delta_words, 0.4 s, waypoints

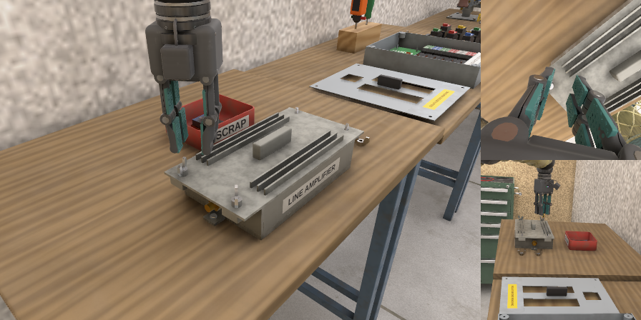R -67 237 456, 0 100 0, 99 0 -13, 30. Camera 352, -1 52 85, 100 1 0

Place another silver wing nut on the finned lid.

R right 121 up 2 away 103 ccw 27
